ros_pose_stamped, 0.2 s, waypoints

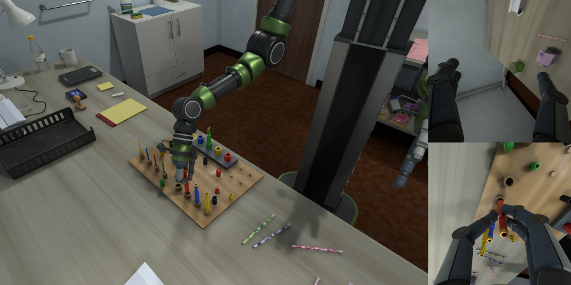R 627 -299 109, 0 0 -100, -93 -37 0, 3, tips 0 -10 146, 12 11 146, -12 9 147. L 546 222 406, 86 0 -51, -51 0 -86, 126, tips 0 75 145, 12 -74 147, -12 -74 147. Base. Camera 1047 142 775, -60 -46 -65, -60 80 -1
right_pose: {position: {x: 0.6270, y: -0.2986, z: 0.1093}, orientation: {x: -0.829, y: 0.560, z: 0.003, w: 0.000}}
right_gripper: {position: 0.0033}
right_thumb: {thumb_x: 0.0000, thumb_y: -0.0101, thumb_z: 0.1456}
right_index: {index_x: 0.0115, index_y: 0.0112, index_z: 0.1464}
right_middle: {middle_x: -0.0115, middle_y: 0.0094, middle_z: 0.1468}
left_pose: {position: {x: 0.5457, y: 0.2222, z: 0.4056}, orientation: {x: -0.615, y: 0.614, z: -0.349, w: 0.349}}
left_gripper: {position: 0.1261}
left_thumb: {thumb_x: 0.0000, thumb_y: 0.0752, thumb_z: 0.1454}
left_index: {index_x: 0.0115, index_y: -0.0741, index_z: 0.1465}
left_middle: {middle_x: -0.0115, middle_y: -0.0741, middle_z: 0.1465}
base: {forward: 0.0000, left: 0.0000, turn_left: 0.000}

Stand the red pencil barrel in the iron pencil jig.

right_pose: {position: {x: 0.6078, y: -0.2968, z: 0.1232}, orientation: {x: -0.829, y: 0.560, z: 0.003, w: 0.000}}
right_gripper: {position: 0.0000}
right_thumb: {thumb_x: 0.0000, thumb_y: -0.0039, thumb_z: 0.1428}
right_index: {index_x: 0.0115, index_y: 0.0072, index_z: 0.1449}
right_middle: {middle_x: -0.0115, middle_y: 0.0043, middle_z: 0.1449}
left_pose: {position: {x: 0.5458, y: 0.2223, z: 0.4056}, orientation: {x: -0.615, y: 0.615, z: -0.349, w: 0.350}}
base: {forward: 0.0002, left: 0.0000, turn_left: 0.000}
